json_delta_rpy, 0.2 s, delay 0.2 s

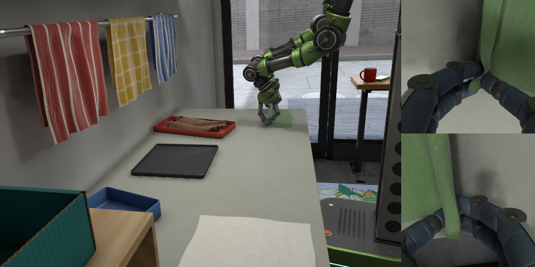R 483 -102 26, 7 1 -100, 98 18 7, 0, tips 0 -21 143, 12 -8 143, -12 -7 143. L 438 144 25, 7 1 -100, -98 -18 -7, 0, tips 0 18 143, 12 5 144, -12 5 144. Base. Camera 69 1640 515, 40 -85 -33, -91 -40 -6

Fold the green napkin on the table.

{"right": {"position": {"x": 5.6, "y": 1.1, "z": 0.8}, "rotation": {"roll": 0.2, "pitch": -1.0, "yaw": 0.0}, "index": {"index_x": 0.0, "index_y": 11.3, "index_z": 1.9}, "middle": {"middle_x": 0.0, "middle_y": 11.7, "middle_z": 2.4}}, "left": {"position": {"x": 5.6, "y": 1.1, "z": 0.7}, "rotation": {"roll": 0.2, "pitch": -1.0, "yaw": 0.0}, "grip": 0.09, "thumb": {"thumb_x": 0.0, "thumb_y": 4.0, "thumb_z": 2.6}, "index": {"index_x": 0.0, "index_y": -14.5, "index_z": 1.8}, "middle": {"middle_x": 0.0, "middle_y": -15.4, "middle_z": 2.5}}}
